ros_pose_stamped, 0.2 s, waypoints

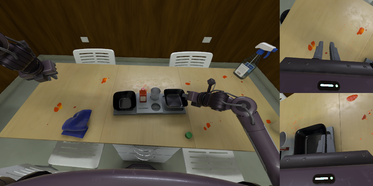R 543 -242 71, 65 32 -69, 6 -92 -38, 3. L 511 443 220, 45 22 -86, 42 -91 -1, 17. Base. Camera 130 4 612, 61 3 -79, 4 -100 0
right_pose: {position: {x: 0.5431, y: -0.2424, z: 0.0705}, orientation: {x: -0.919, y: 0.039, z: -0.343, w: 0.190}}
right_gripper: {position: 0.0027}
left_pose: {position: {x: 0.5115, y: 0.4428, z: 0.2203}, orientation: {x: -0.943, y: -0.206, z: -0.253, w: 0.061}}
left_gripper: {position: 0.0170}
base: {forward: 0.0000, left: 0.0000, turn_left: 0.000}

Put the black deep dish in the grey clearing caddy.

right_pose: {position: {x: 0.5431, y: -0.2411, z: 0.0660}, orientation: {x: -0.921, y: 0.036, z: -0.338, w: 0.191}}
right_gripper: {position: 0.0003}
left_pose: {position: {x: 0.5113, y: 0.4429, z: 0.2205}, orientation: {x: -0.943, y: -0.206, z: -0.253, w: 0.060}}
base: {forward: -0.0001, left: -0.0001, turn_left: 0.000}
